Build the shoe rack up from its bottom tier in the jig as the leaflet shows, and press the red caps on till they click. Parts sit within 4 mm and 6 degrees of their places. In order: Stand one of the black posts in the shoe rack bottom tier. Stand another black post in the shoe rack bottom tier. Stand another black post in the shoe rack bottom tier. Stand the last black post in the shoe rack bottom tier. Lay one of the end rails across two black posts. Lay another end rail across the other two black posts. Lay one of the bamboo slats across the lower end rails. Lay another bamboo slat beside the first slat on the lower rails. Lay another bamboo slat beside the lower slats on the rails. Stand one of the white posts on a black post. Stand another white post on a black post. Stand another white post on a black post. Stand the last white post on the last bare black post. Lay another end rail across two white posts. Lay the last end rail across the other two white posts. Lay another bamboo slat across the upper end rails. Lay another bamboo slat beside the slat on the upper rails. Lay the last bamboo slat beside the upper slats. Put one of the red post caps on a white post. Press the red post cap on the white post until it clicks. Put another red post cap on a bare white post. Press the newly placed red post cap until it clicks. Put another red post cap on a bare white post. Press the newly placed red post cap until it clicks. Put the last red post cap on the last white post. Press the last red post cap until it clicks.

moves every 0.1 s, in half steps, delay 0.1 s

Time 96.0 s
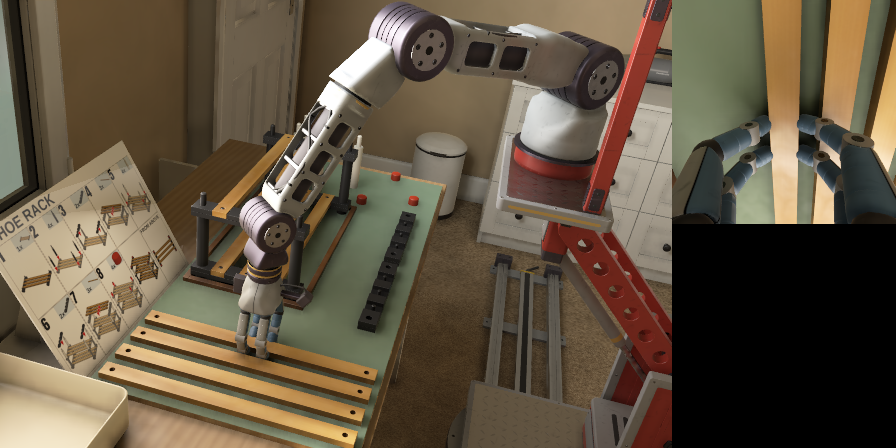C529 R486706504499600500475500403024t518481646i518521646m482520646r482480646e537570533

R500490500
R500474500
R500452500500502500500
R499434498500504500500
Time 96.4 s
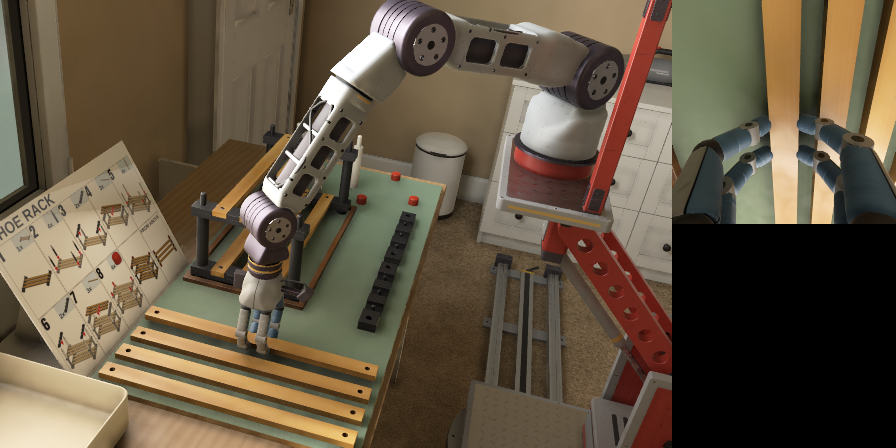C529 R486702504499600500475500403024t518481646i518521646m482520646r482480646e537567533

R499426498500510500500
R500424500500514500500
R500422500500518500500
R500422500500522500500
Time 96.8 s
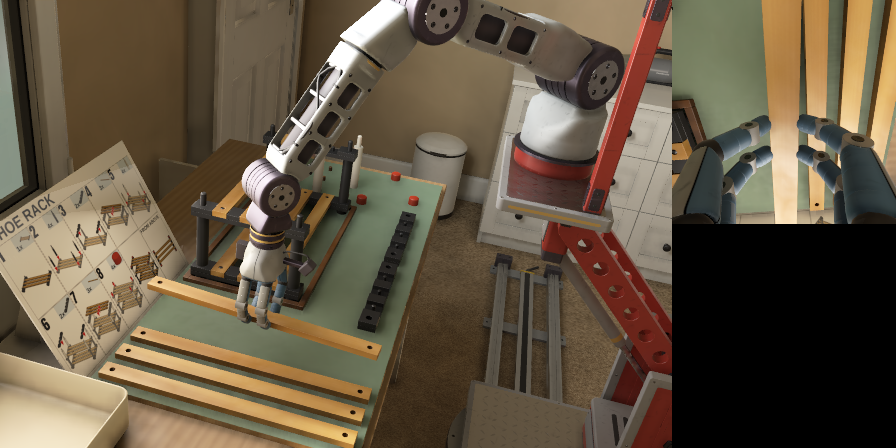C529 R486687504499600500467499406024t518481646i518521646m482520646r482480646e540555535

R500424500502526499500
R500424500502526499500
R499424498500526500500
R499424503500526500500
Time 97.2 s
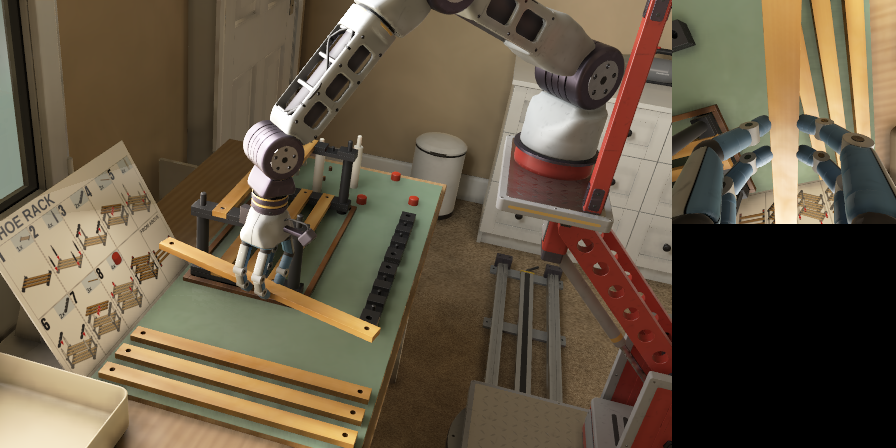C529 R486670504499600500450500413024t518481646i518521646m482520646r482480646e544543537

R503424515500528500500
R506426532500530500500
R511436557499532498500
R515448578499534498500
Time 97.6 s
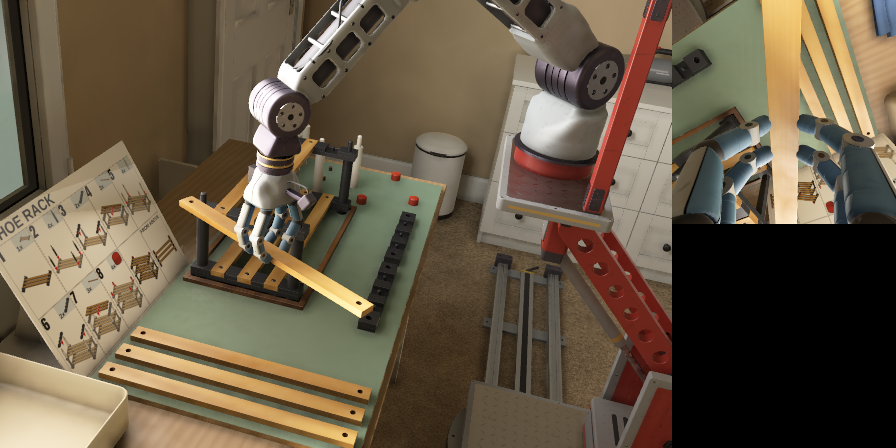C529 R487654508499600500433499426024t518481646i518521646m482520646r482480646e549531541

R518462593500536500500
R521474598502536499500
R520484601502536499500
R520490601500536500500
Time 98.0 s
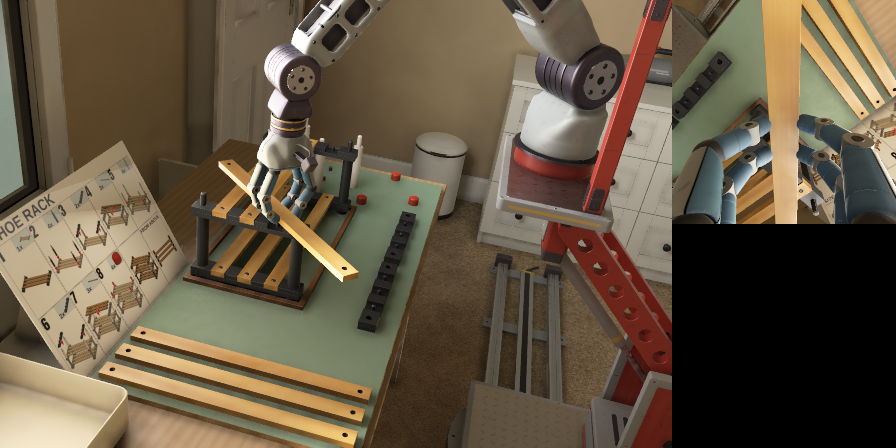C529 R491647529499600500415499447024t518481646i518521646m482520646r482480646e553519553

R518494602500536500500
R518496602502536499500
R518498602502536499500
R518502602500536500500
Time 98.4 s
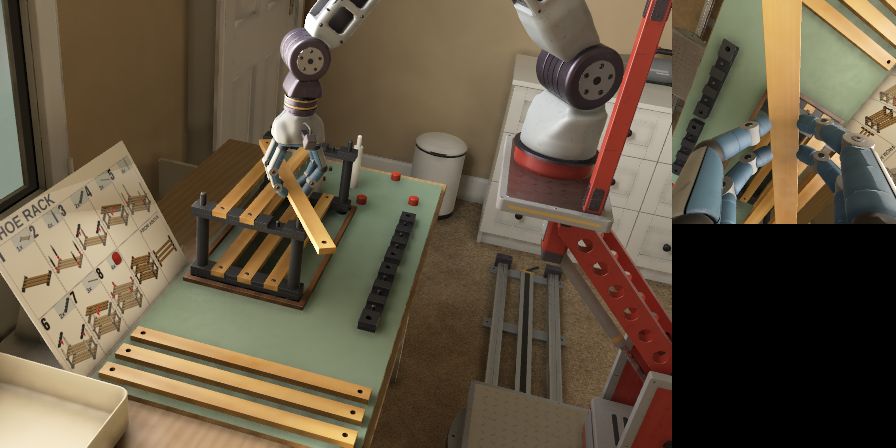C529 R495646551499600500404499471024t518481646i518520646m482520646r482480646e555513565

R516504602500536500500
R516506602502536499500
R516510602502536499500
R516512602500534500500
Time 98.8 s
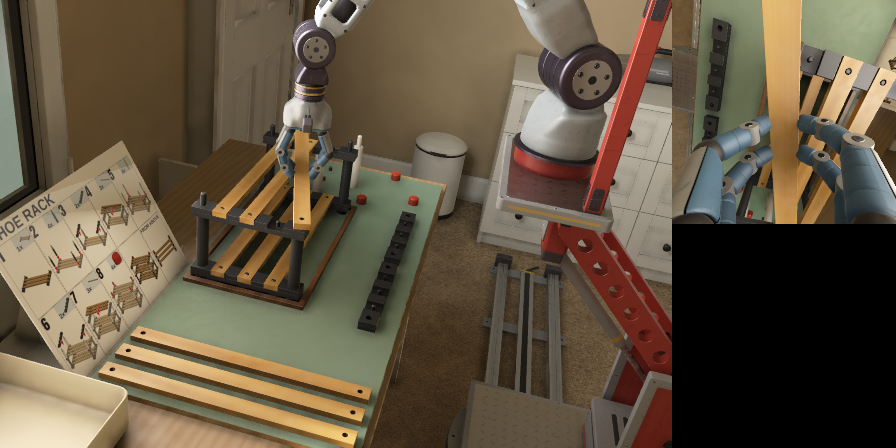C529 R498647573500600500400500498024t518481646i518520646m482520646r482480646e556510577

R515520600500532500500
R513528594502528499500
R511540572502518499500
R508546545501510502500
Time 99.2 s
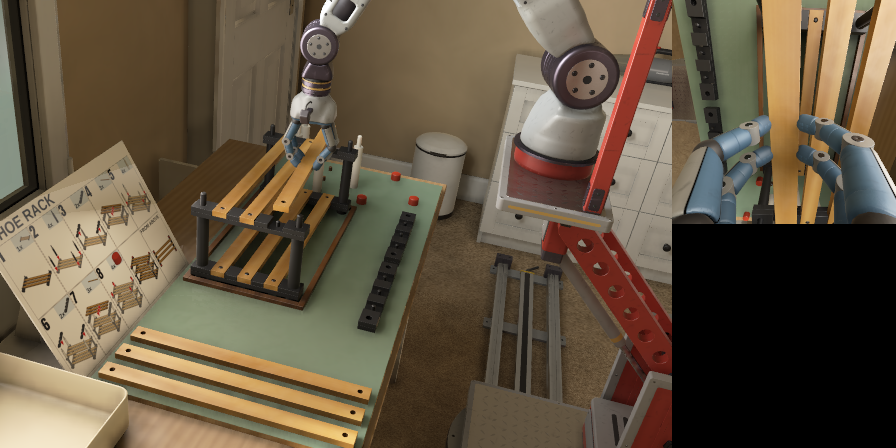C529 R501652594500600500402500520024t518481646i518521646m482520646r482480646e554511589

R503540519
R502528506
R500514500
hold
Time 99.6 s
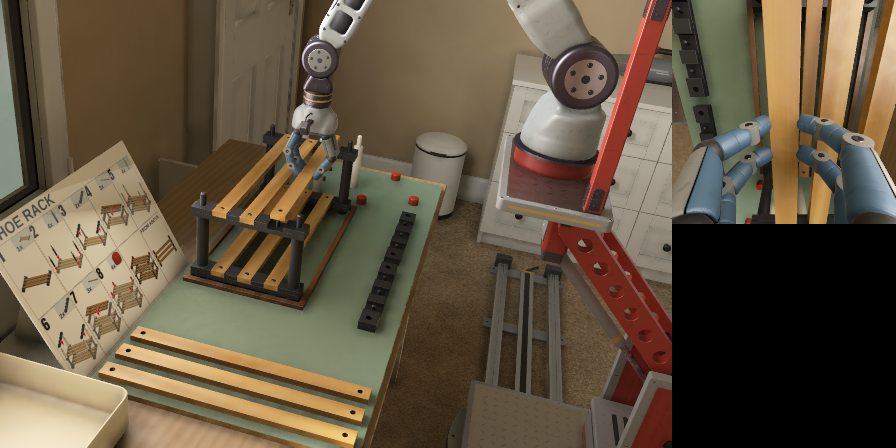C529 R502660598499600500403499523024t518481646i518520646m482520646r482480646e550516593

hold
hold
R501502502500502500500
R501506502499504498500
R501508502499504498500
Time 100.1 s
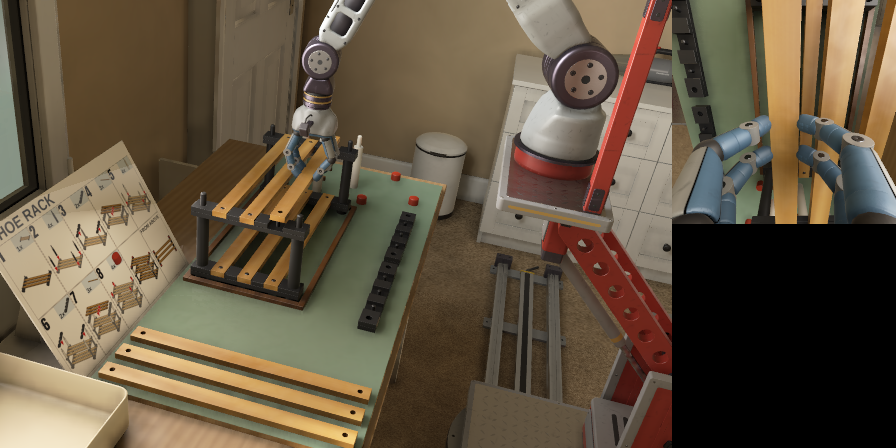C529 R502660598499600500403499524024t518481646i518520646m482520646r482480646e549516593

R499506503
R500504500
R500506500
R502506499
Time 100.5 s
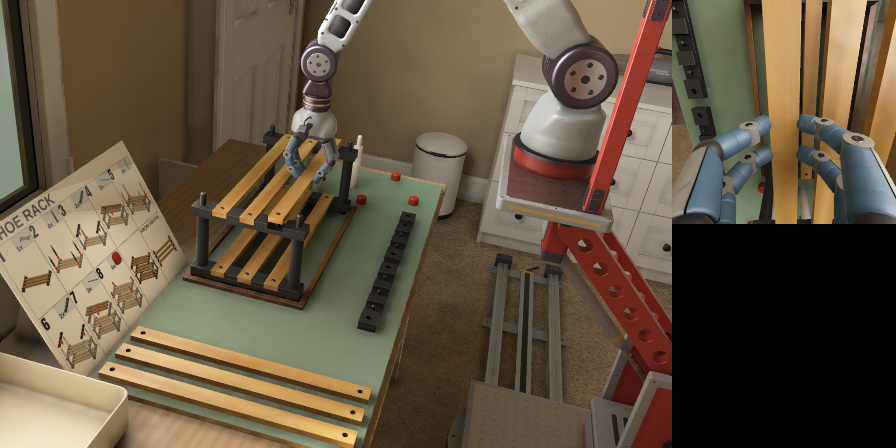C529 R502662598500600500403500525024t518481646i518520646m482520646r482480646e548517593

R503506501
R500506500
R496506500
R496506500
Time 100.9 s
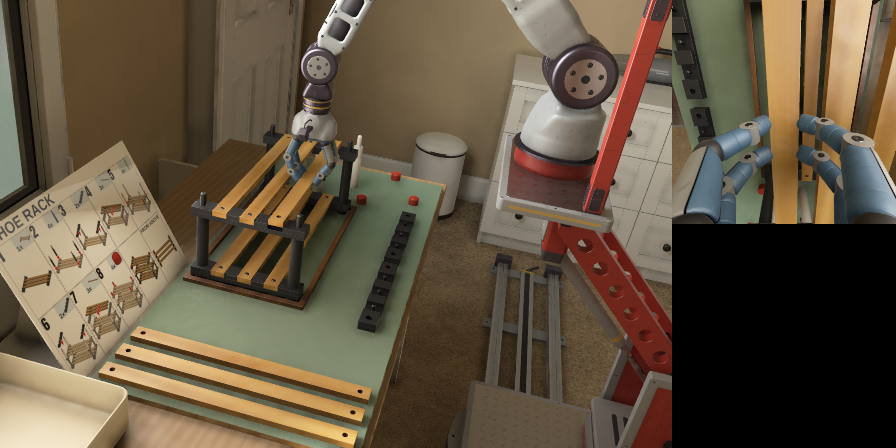C529 R502663598500600500403500525024t518481646i518520646m482520646r482480646e548518593

R500506500
R502508499
R500508500
R500506500
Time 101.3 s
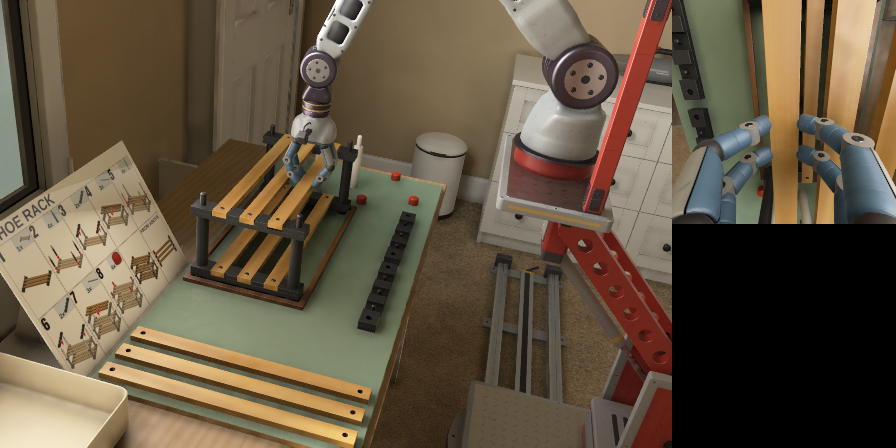C529 R502665598500600500403500525024t518481646i518520646m482520646r482480646e547519594

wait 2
Rt500515494r500523491
Rt500507497i500488496m500488496r500511496
Rt500501500i500500501m500500501r500501500
R500498500t500499500i500501500m500501500r500500499
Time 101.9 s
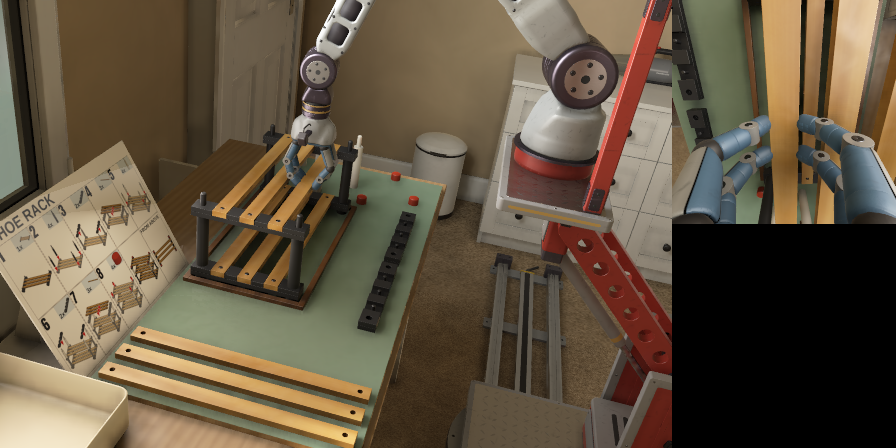C529 R502666598500600500403500525025t518480646i518520646m482520646r482480646e546520594

R500496500r500500499
Ri500500499m500500499r500500499
R500496500t500499499i500501499m500501499r500499500
R500490500t500497500i500504500m500503500r500497501
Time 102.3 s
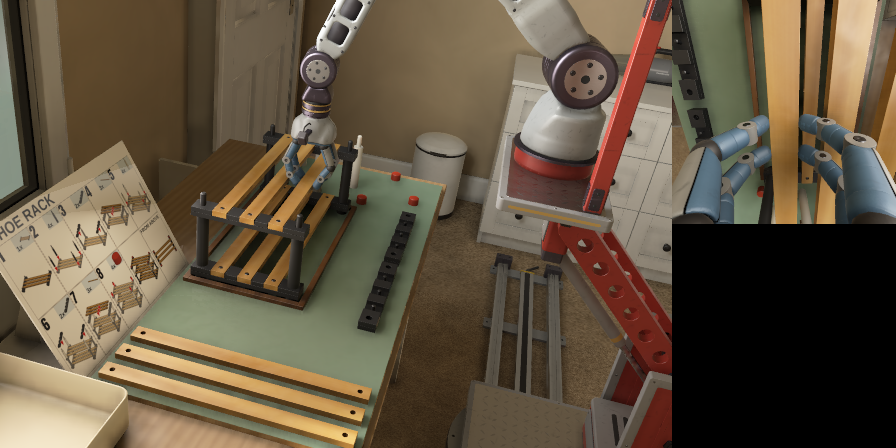C529 R502665598500600500403500525029t518478646i518523646m482523646r482478646e546520594

R500480500t500496500m500503500r500497501
R500460504i500502500
R506444513i500501500r500498500
R514442536
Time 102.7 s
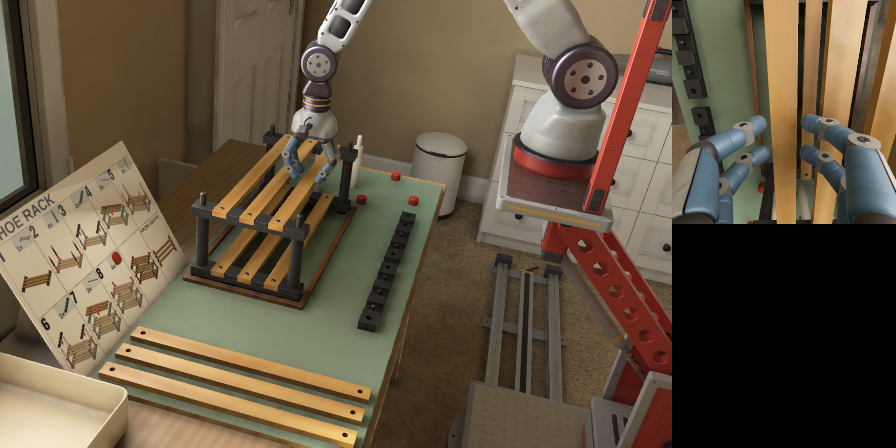C529 R502660598500600500403500525036t518474646i518526646m482525646r482475647e549516594

R523452561t500501500i500499500m500499500r500501500
R530468583t500502500i500497500m500497500r500504500
R535482594t500508498i500488497m500488497r500513497
R536496600t500499500i500499500m500500501r500501500
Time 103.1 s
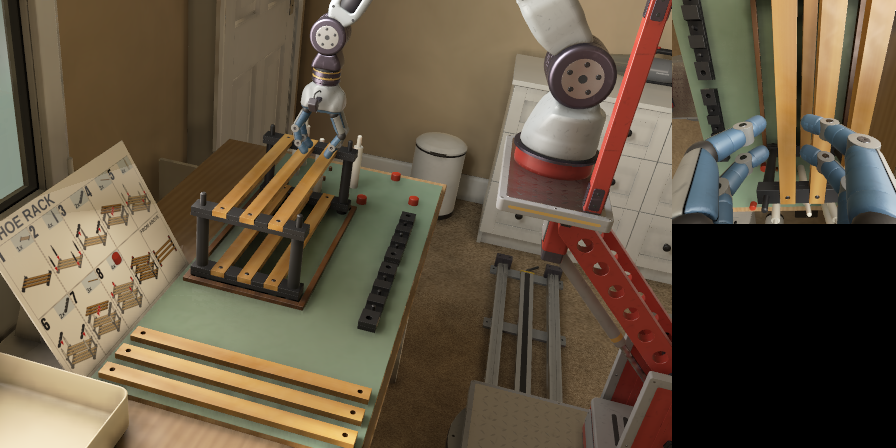C529 R507650610499600500403499525034t518475646i518525646m482525646r482476646e558509600

R537502602502500499500t500498501m500503501r500496501
R537506602
R537508602i500503501
R537508602
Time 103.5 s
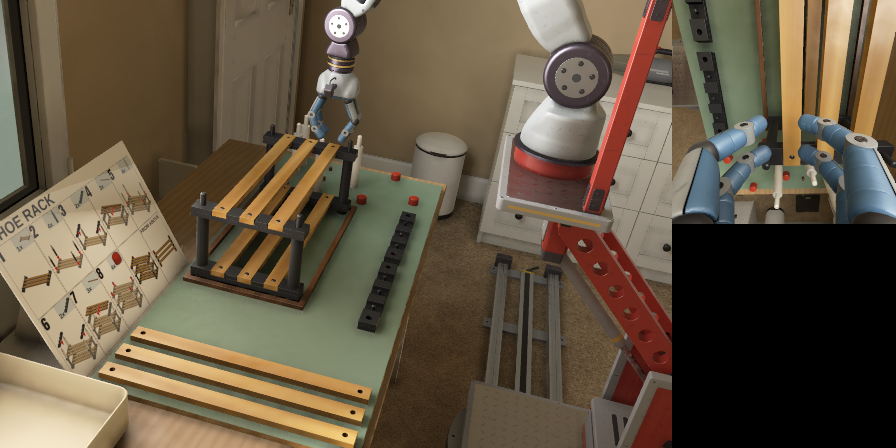C529 R514650632500600500403500525032t518475646i518523646m482523646r482477647e562508613

R536510600
R536510600
R536512600
R536514600
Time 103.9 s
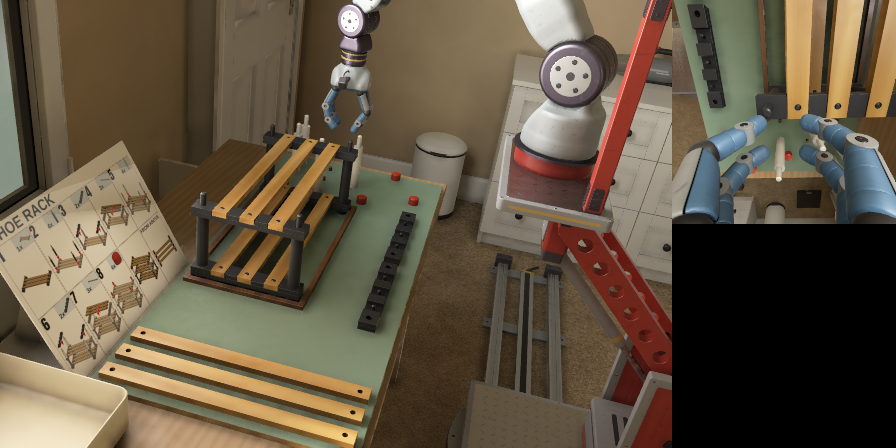C529 R522652654500600500403500525033t518475647i518524647m482524647r482476647e566511626

R536518600
R535522599
R534530593
R527538575
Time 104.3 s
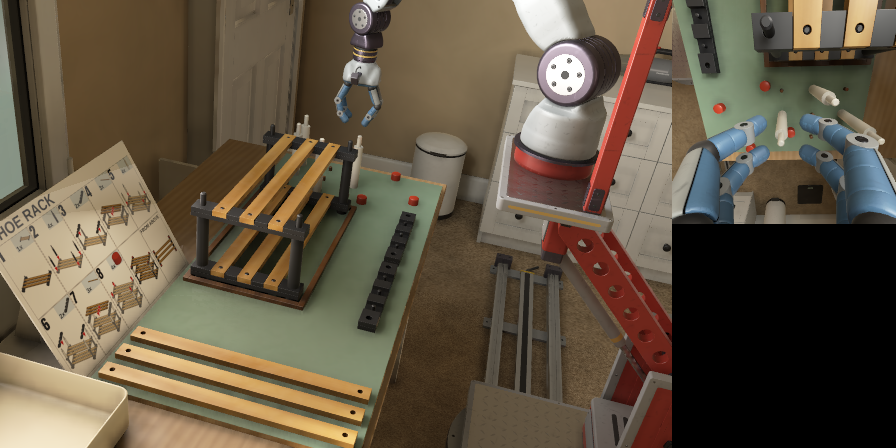C529 R530656676500600500403500525033t518475647i518524647m482524647r482476647e570516639

R519540555
R510536530
R504528509
R500516500
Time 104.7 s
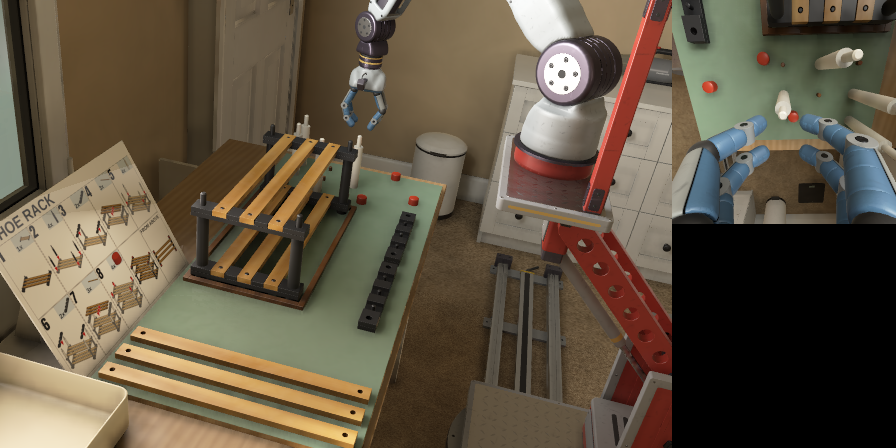C529 R535664688500600500403500525033t518475647i518524647m482524647r482476647e571524648

hold
hold
R500508500
R502518499501500502500
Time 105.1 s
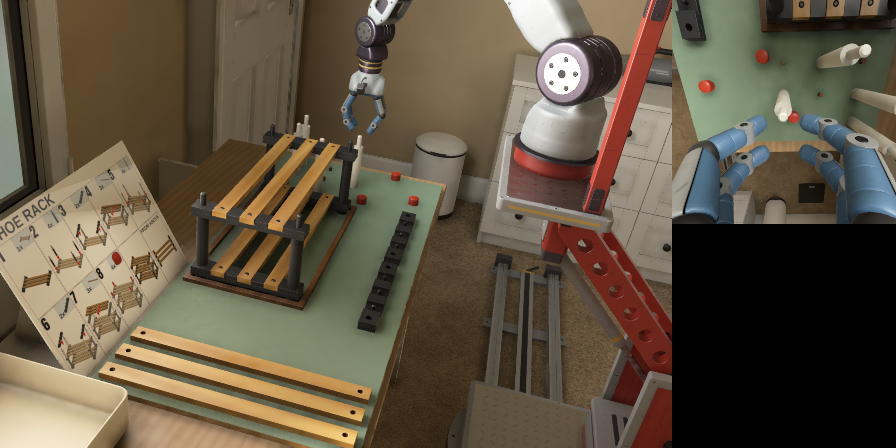C529 R535666688500600501403500525033t518475647i518524647m482524647r482476647e570525649

R503536501
R502550499
R500558500
R500552500t500502500i500498500m500498500r500502500
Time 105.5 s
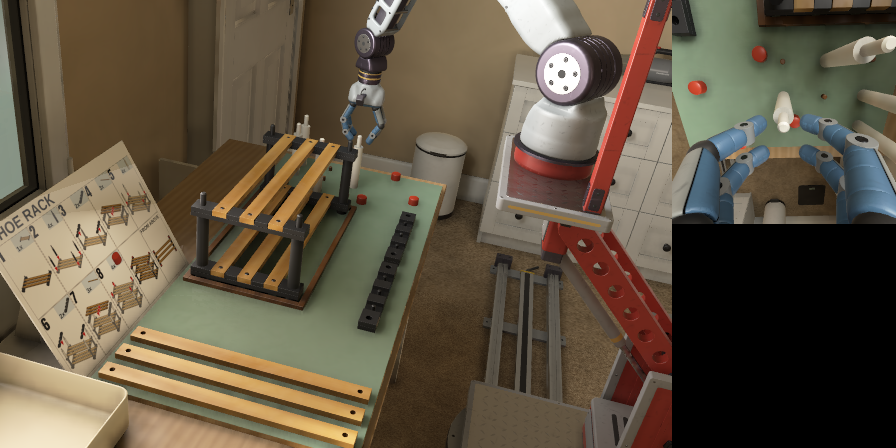C529 R535674688500600501403499525033t518475647i518524647m482524647r482476647e568530652

R500540500t500505500i500495500m500495500r500506500
R500524500t500508500i500491500m500492500
R500510500t500505500i500495500m500495500r500506500
R500502500t500505500i500495500m500495500r500506500
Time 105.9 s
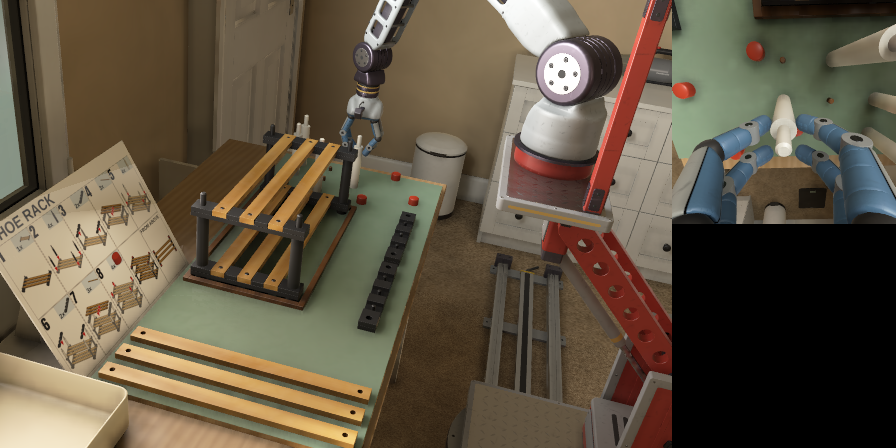C529 R535682688499600501403499525022t518481647i518519647m482519647r482481647e565536655

Rt500504498i500494498m500496498r500505498
Rt500510496i500484494m500486495r500513494
Rt500517493i500474488m500479490r500521490
Rt500518492i500473487m500480490r500519490
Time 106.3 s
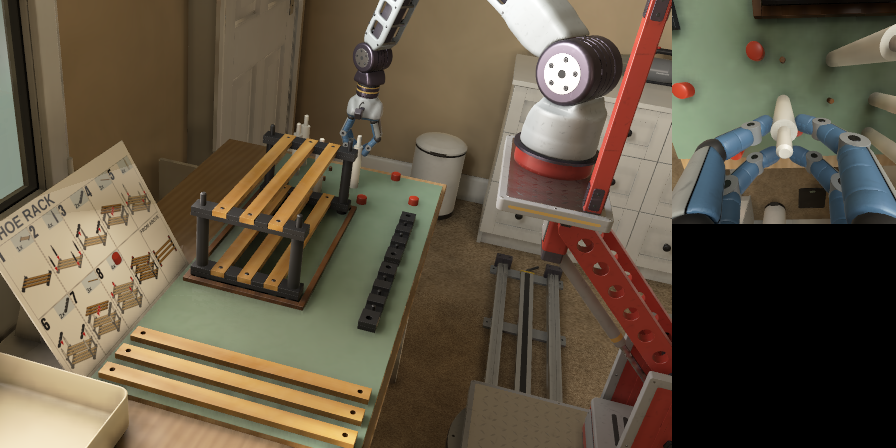C529 R535682688499600501403499525020t518482646i518518647m482509643r482491643e565536655

Rt500519492i500473487m500486493r500514493
R500500500t500519492i500473488
R500498500
R500490500
R500478500
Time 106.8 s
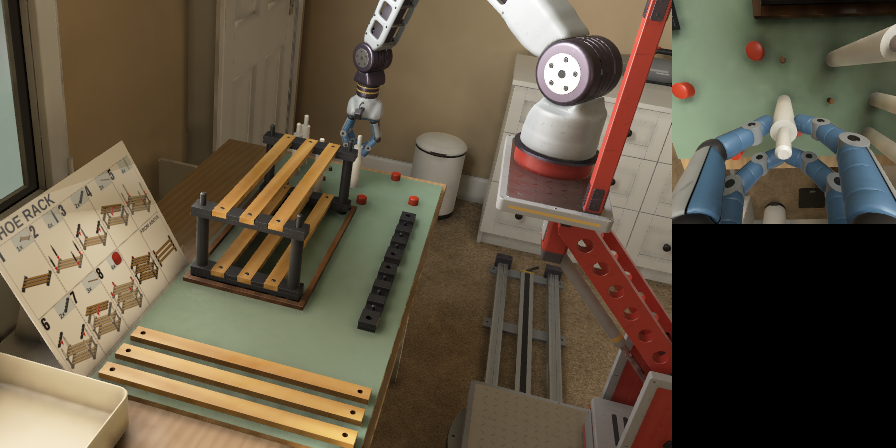C529 R535682688499600501403499525018t518483646i518517646m482505642r482495642e565536655

R499458498
R500440496
R497426488
R495422477
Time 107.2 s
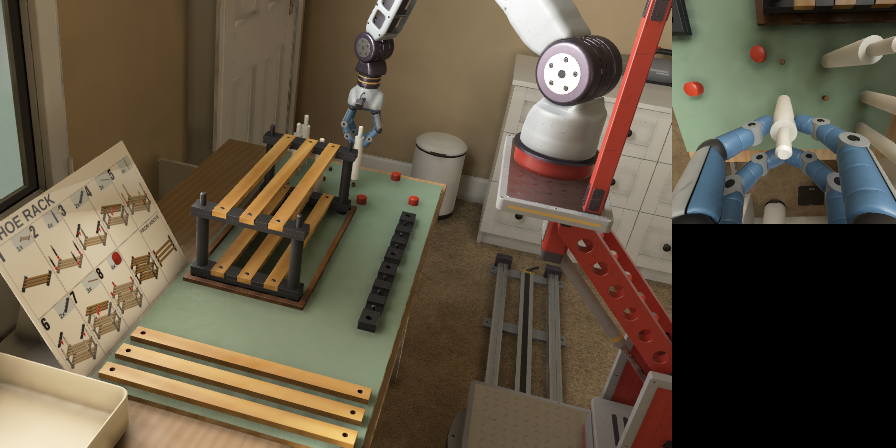C529 R535673688499600501403499525018t518483646i518517646m482505642r482495642e568530652

R493420467
R490420459
R489422450
R486422442
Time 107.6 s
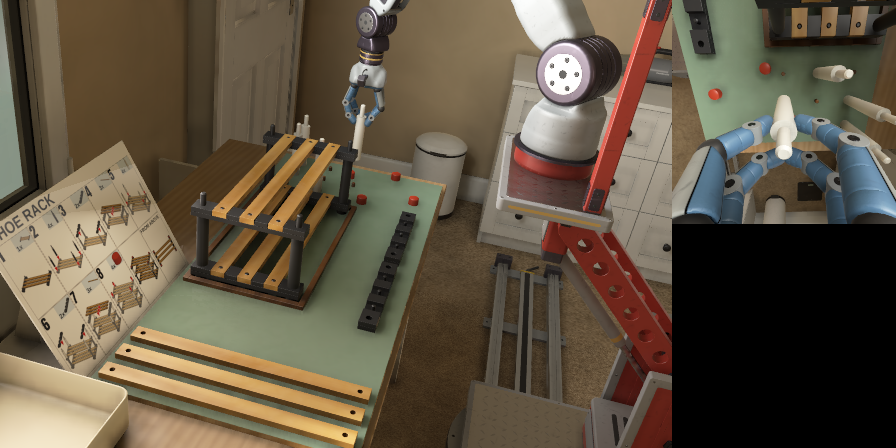C529 R533656681499600501403499525018t518483646i518517646m482505642r482495642e572517642

R487422435
R484424432
R485428429
R484432427
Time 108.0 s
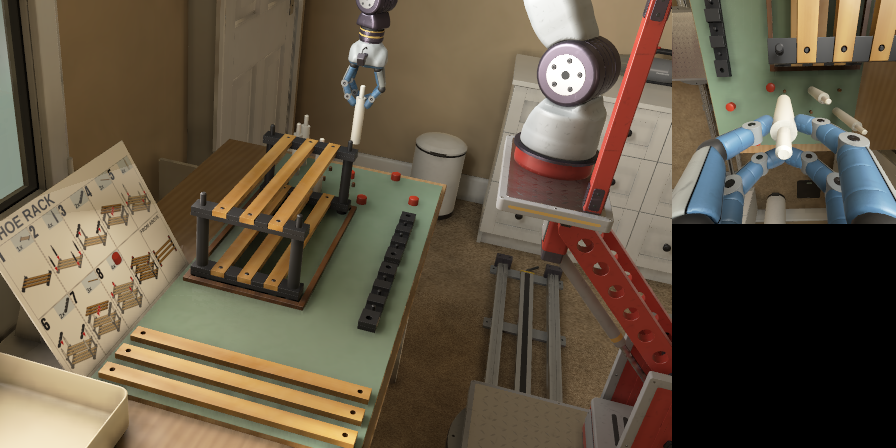C529 R531640668499600502403499525018t518483646i518517646m482505642r482495642e577504628

R484442432
R485456440
R491480456
R494502473
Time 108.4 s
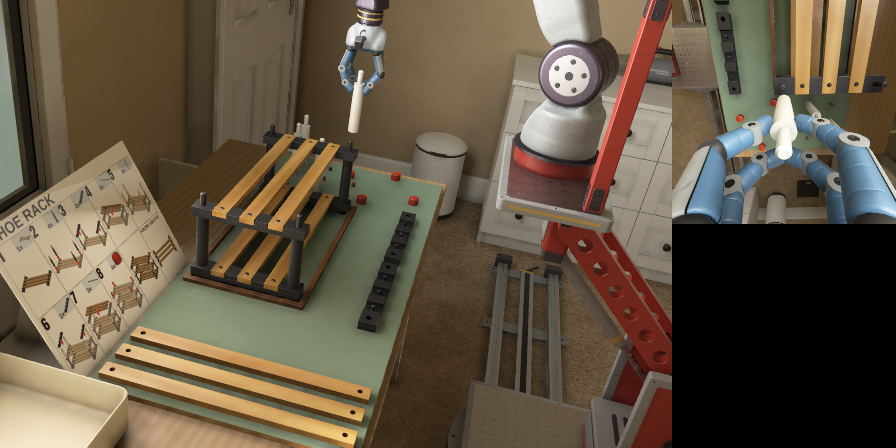C529 R527627653499600502403499525018t518483646i518517646m482505642r482495642e582497616

R497516488
R500520496
R500514500
R500506500
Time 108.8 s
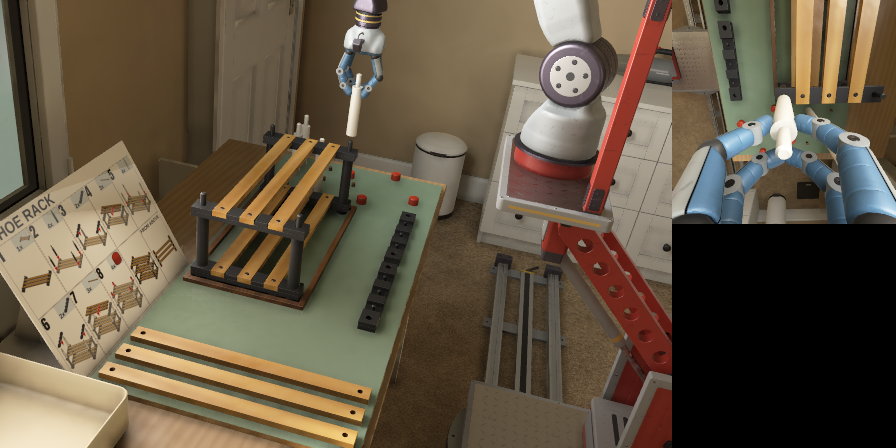C529 R527629649499600501403499525018t518483646i518517646m482505642r482495642e581497615

hold
hold
R500502500
R499506498
R499510498502500499500
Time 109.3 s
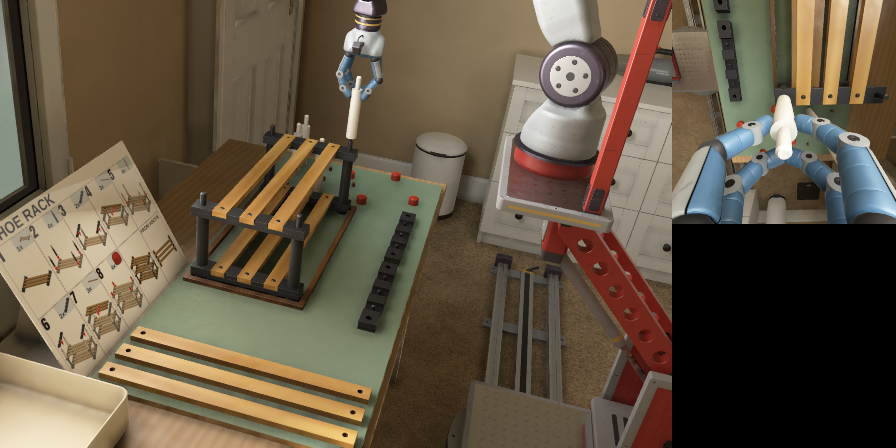C529 R527630649499600501403499525018t518483646i518517646m482505642r482495642e580497615

R499510498
R500510500
R500510500
R500510500
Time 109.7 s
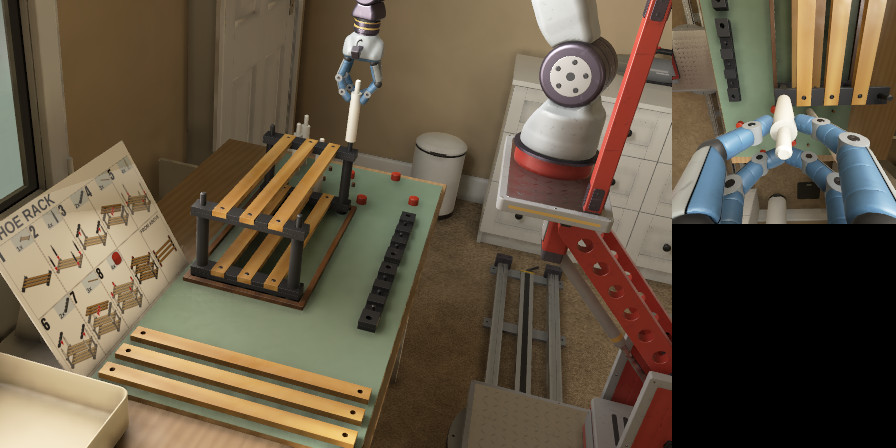C529 R526633649500600502403499525018t518483646i518517646m482505642r482495642e579498616

R500510500
R500512500
R500512500
R500510500
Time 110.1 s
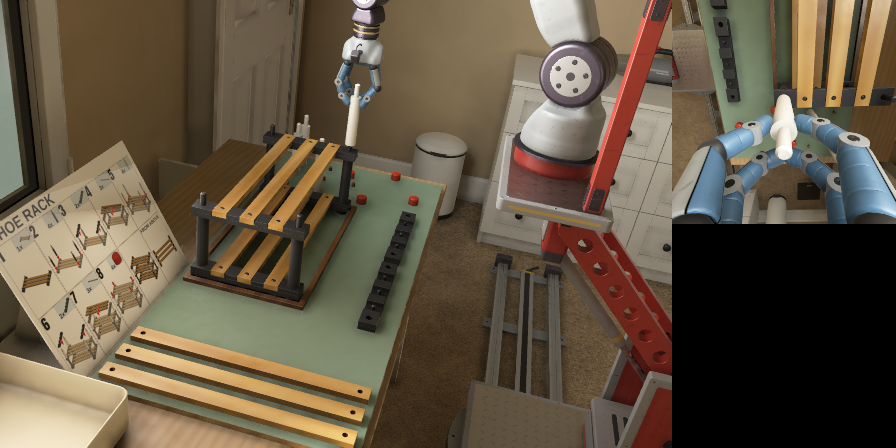C529 R526635649500600502403499525018t518483646i518517646m482505642r482495642e577499617

R500510500
R500510500
R500510500
R500512500
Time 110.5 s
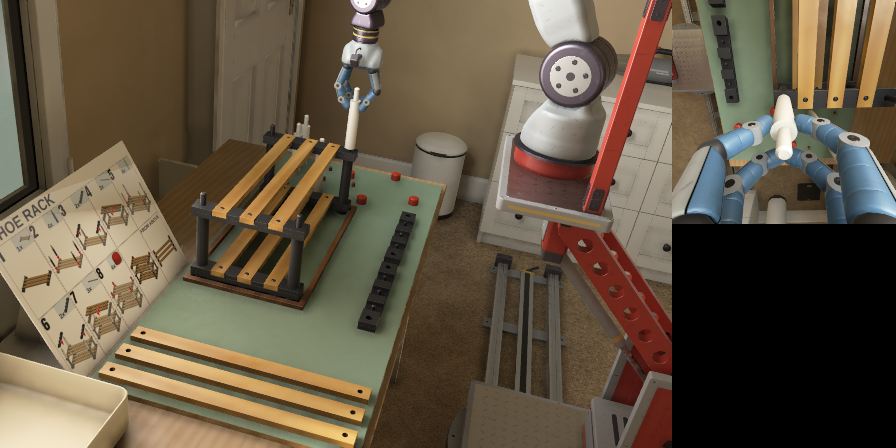C529 R526637649500600502403499525018t518483646i518517646m482505642r482495642e576500617

R500512500
R500508500
hold
hold
Rt500510497i500486495m500493497r500507497
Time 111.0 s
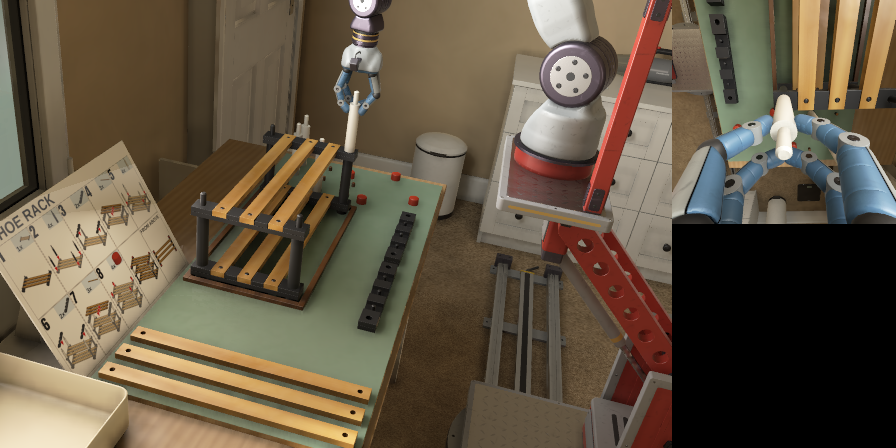C529 R526639649500600502403499525019t518483646i518517646m482506642r482494642e575501618

R500500500t500501500i500499500m500499500r500501500
R500498500t500499500i500501500m500501500r500499500
hold
R500498500t500500499i500500499m500501499r500499499
R500496500t500499500i500500499
R500490500t500495500i500504500m500505501r500495501
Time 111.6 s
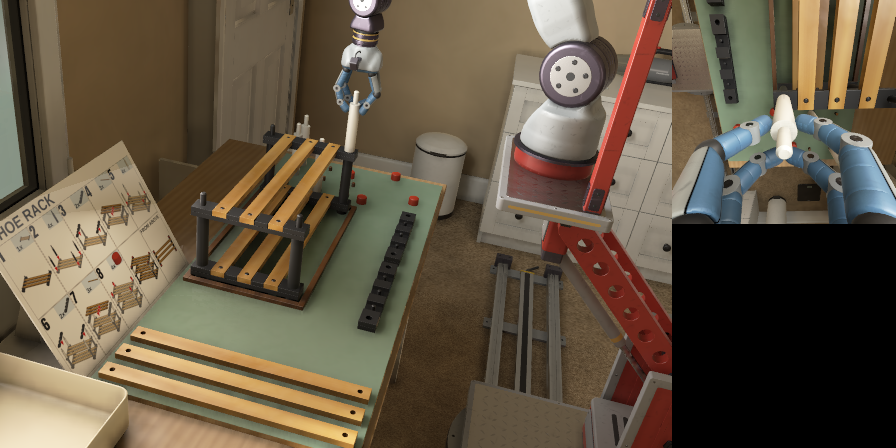C529 R526639649500600502403499525023t518481646i518520647m482508642r482492642e575501618

R500480500t500493500i500506500m500512503r500488503
R499458498t500495500i500505501m500513504r500487504
R500438500t500499500i500502500m500511503r500489503
R499428503
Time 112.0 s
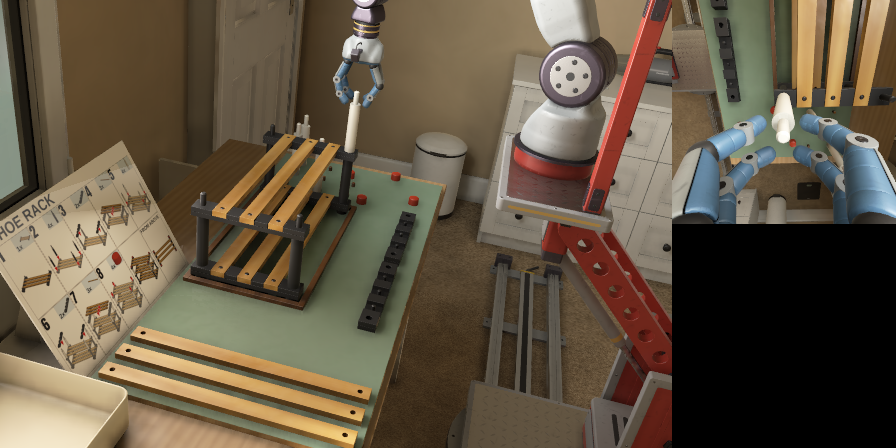C529 R526632649500600502403499525034t518475647i518525647m482519646r482481645e578499616

R497434509m500504501r500496501
R491458523
R487488539
R481522555
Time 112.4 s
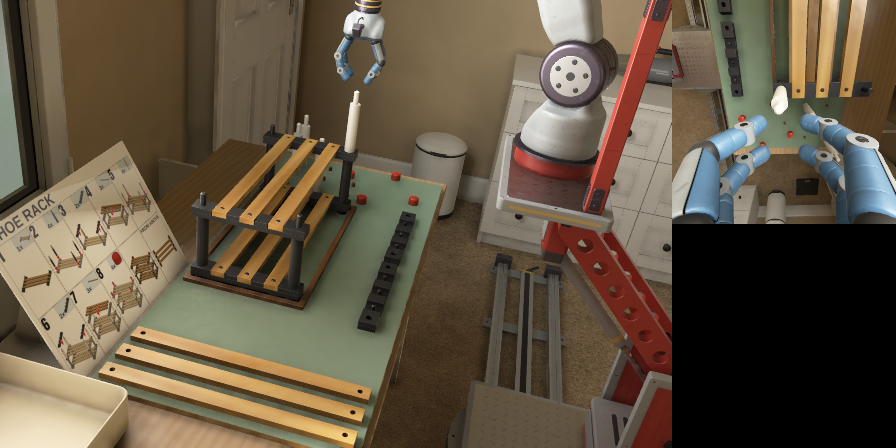C529 R525621652500600502403499525033t518475647i518524646m482524647r482476646e584494613

R476546566
R465566568
R462574563500500500500
R459582555
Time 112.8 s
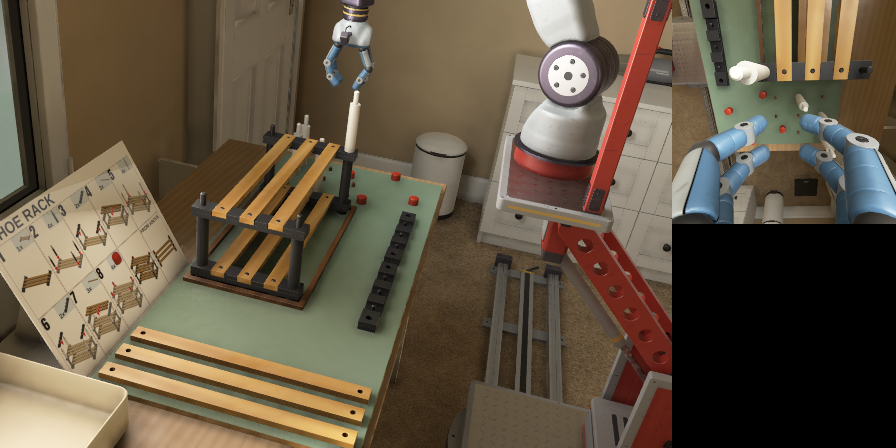C529 R519631666500600501403500525033t518475647i518524646m482524647r482476646e576502623

R461586547
R466592536
R475592528
R485586517
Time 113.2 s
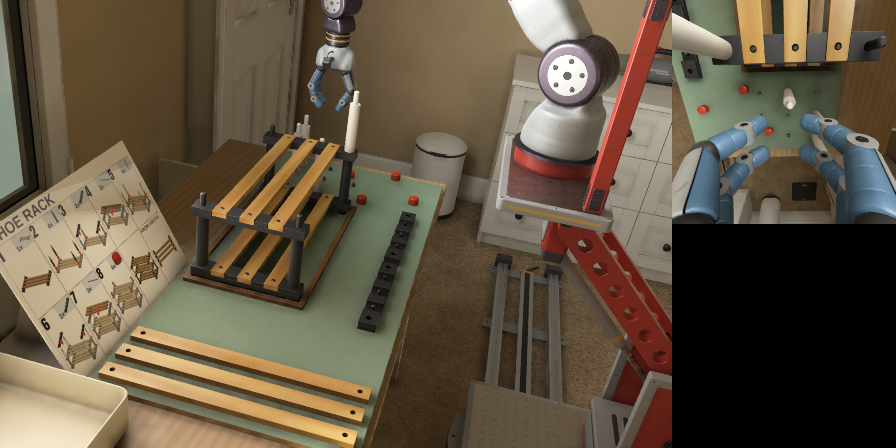C529 R511650675501600501403500525033t518475647i518524646m482524647r482476646e564518634

R493576507
R497556502
R498534501498500501500
R500514500
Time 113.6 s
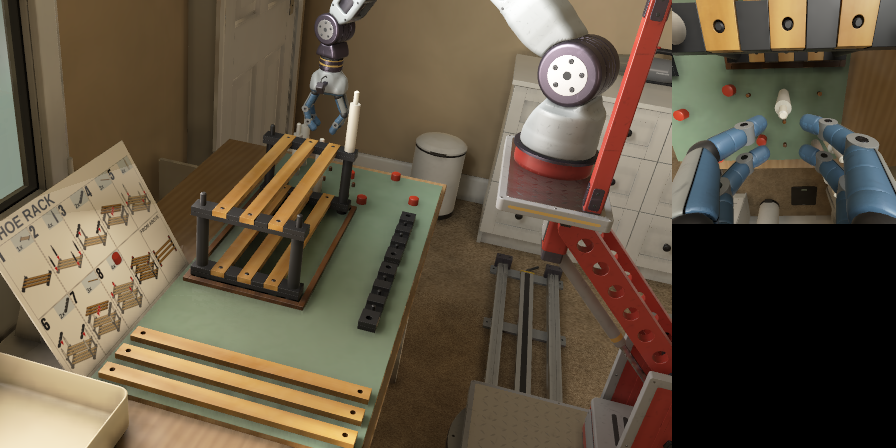C529 R510665677500600501403500525033t518475647i518524646m482524647r482476646e557529639

hold
hold
hold
R500508500
R503518501503500501500
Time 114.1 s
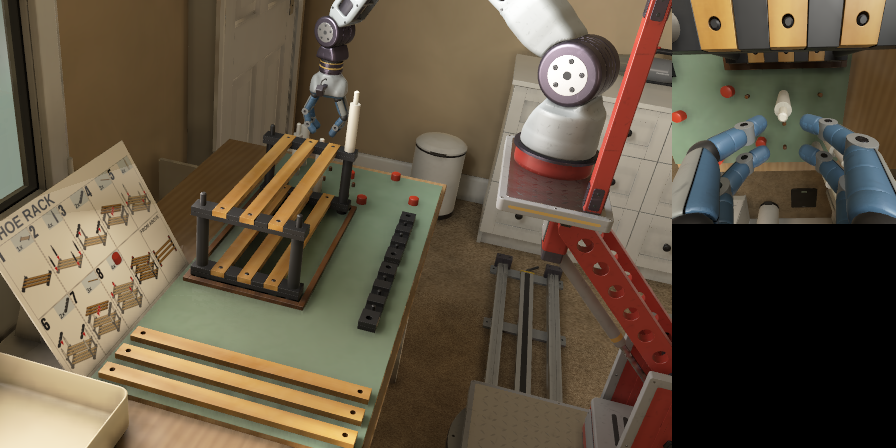C529 R510666677500600500403500525033t518475647i518524646m482524647r482476646e557530640

R503536501
R502550499
R500558500
R500552500t500502500i500499500m500498500r500502500
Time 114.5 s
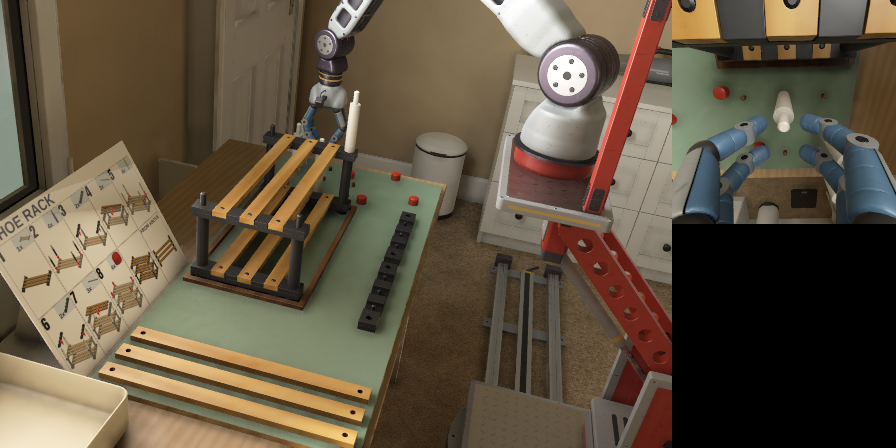C529 R510674677500600501403499525033t518475647i518524646m482524647r482476646e555535642

R500540500t500505500i500495500m500494500r500505500
R500526500t500508500i500492500
R500512500t500505500i500495500m500494500r500505500
Rt500505500i500495500m500494500r500505500
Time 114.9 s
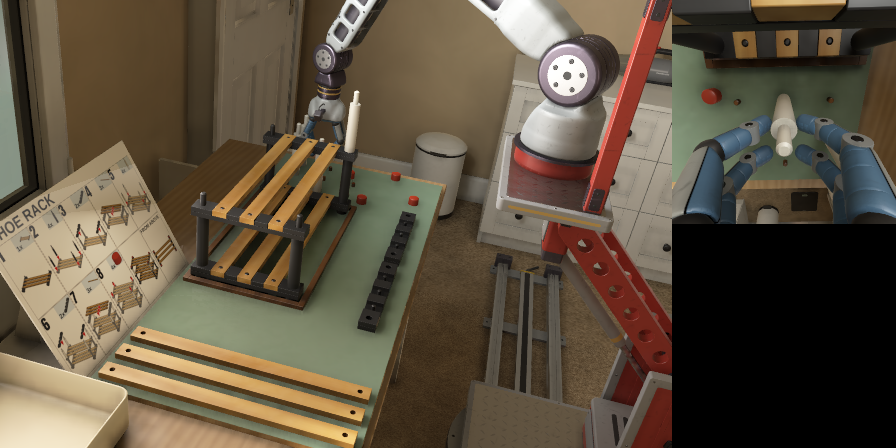C529 R510682677500600502403499525023t518481647i518520647m482519647r482480646e552541644

Rt500499500i500501500r500505500
Rt500504498i500493498m500495498r500505498
R500500500t500511495i500483493m500487493r500513494
Rt500518493i500475489m500479489r500520490
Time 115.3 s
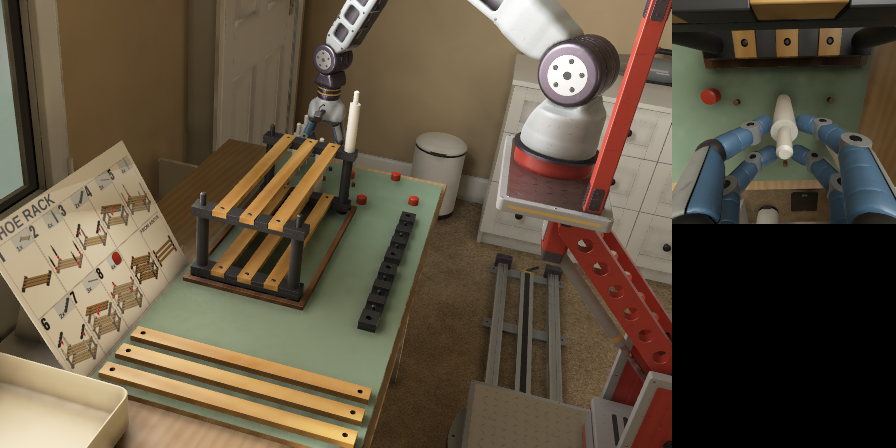C529 R510682677500600502403499525021t518482646i518519647m482512646r482487645e552541644

Rt500519492i500474488m500481490r500518491
Ri500474488m500486493
R500498500
R500488500
R500476500
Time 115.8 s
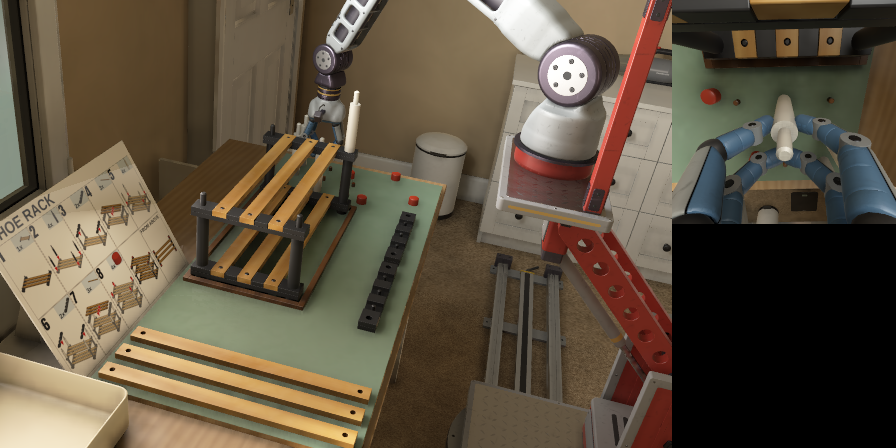C529 R510682677500600502403499525018t518484646i518518646m482504642r482494642e552541644

R500456500
R500436500
R500422500
R497420499
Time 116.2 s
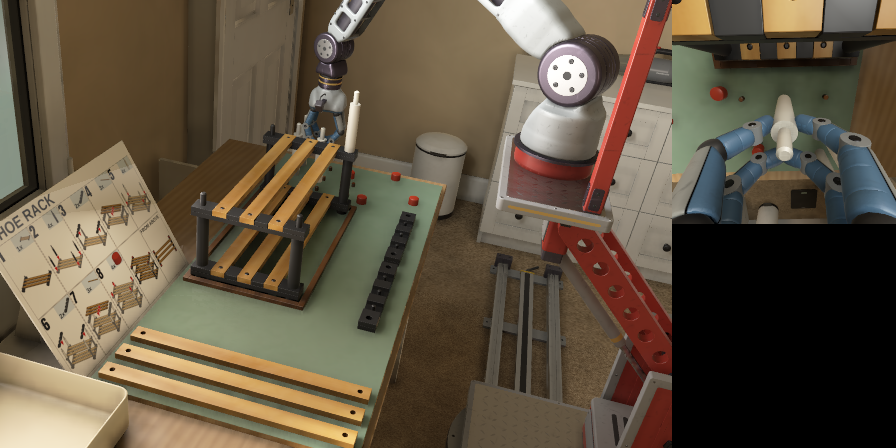C529 R510673677500600502403499525018t518484646i518518646m482504642r482494642e555535642

R498418497
R496418493
R490418485
R485418474
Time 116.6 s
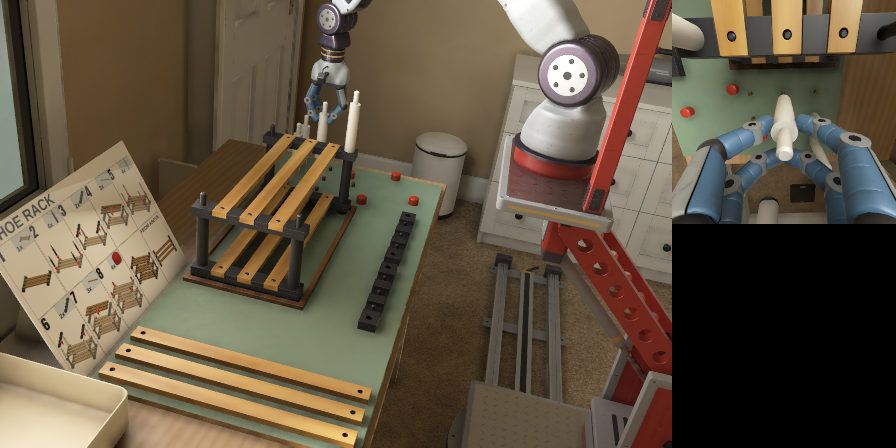C529 R509655676499600502403499525018t518484646i518518646m482504642r482494642e560523637

R479418461
R472422449
R466430436
R461438425
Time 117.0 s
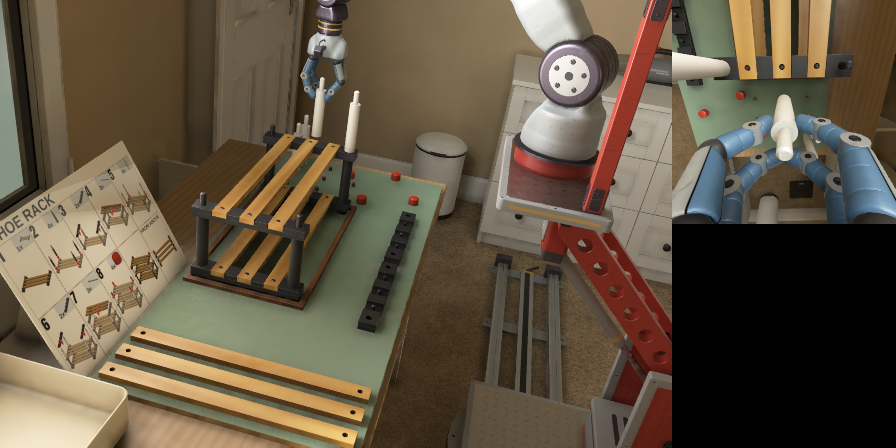C529 R505638668499600502403499525018t518484646i518518646m482504642r482494642e564513628

R458448417
R456458414
R454468411
R453474409
